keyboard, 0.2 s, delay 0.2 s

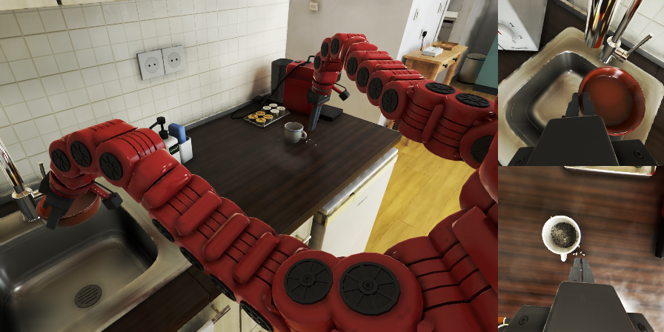R 231 498 965, -8 99 7, 68 0 73, 2. L -403 455 448, -57 81 13, 6 -12 99, 7. Camera 1459, 1 57 82, 100 -1 0

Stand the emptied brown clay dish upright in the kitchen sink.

R> a23 f4 w1 i1 j1 z4 L> s1 x7
